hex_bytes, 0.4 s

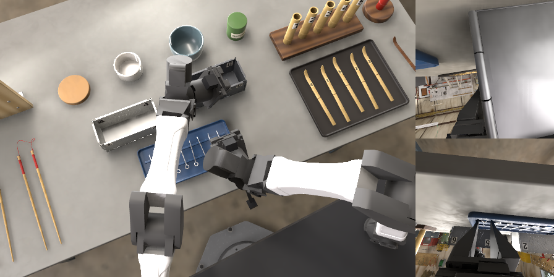R 48 907 215, -25 72 65, -93 1 -36, 25. L 48 866 386, 80 42 44, -45 -7 89, 9. Camera 924, 0 96 27, 100 0 0

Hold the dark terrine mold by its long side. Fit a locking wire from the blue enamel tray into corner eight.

7FC80B8057F77FC801E6F800800800800800800FFF
